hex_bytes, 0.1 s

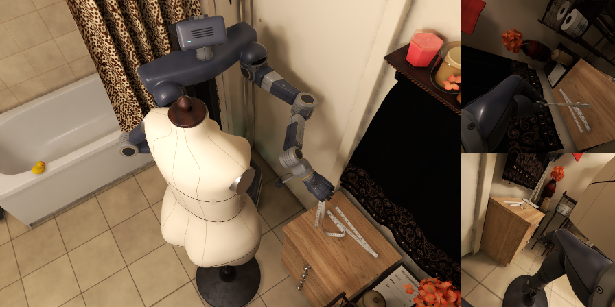R -120 1545 894, 38 92 -11, 63 -35 -69, 96, tips 15 -12 123, 21 106 124, 4 106 125, -13 107 122, -28 104 102. L 284 1257 646, 40 90 16, -53 8 85, 0, tips 14 -43 125, 22 -54 127, 4 -47 125, -12 -47 122, -28 -49 109. Camera 2209, -5 82 57, 100 7 0

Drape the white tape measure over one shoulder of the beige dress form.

8008008008008008000008008008008008008008008008008008008008008008007ED7B86E883884981AFFF800800800800800800800800800800800800800800800
